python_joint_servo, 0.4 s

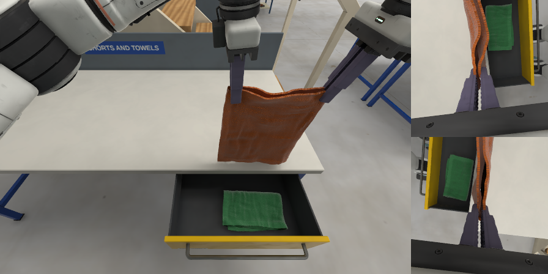R joints 85 50 -52 89 -86 115 -49, 483 -287 1119, 3 19 -98, 100 0 3, 5. L joints 100 -2 -73 65 -87 103 -21, 484 -72 1115, 3 -10 -99, -100 0 -3, 6. Torso joints 390. Base. Head 0 49. Camera 148 0 1356, 65 0 -76, 0 -100 0
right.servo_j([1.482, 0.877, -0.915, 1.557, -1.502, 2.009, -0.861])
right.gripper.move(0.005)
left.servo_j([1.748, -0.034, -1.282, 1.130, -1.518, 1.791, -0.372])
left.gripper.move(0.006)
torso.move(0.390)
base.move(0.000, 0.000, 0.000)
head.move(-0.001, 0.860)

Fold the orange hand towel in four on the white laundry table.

right.servo_j([1.526, 0.951, -1.000, 1.661, -1.403, 1.966, -0.795])
right.gripper.move(0.004)
left.servo_j([1.773, 0.022, -1.336, 1.263, -1.429, 1.752, -0.284])
left.gripper.move(0.000)
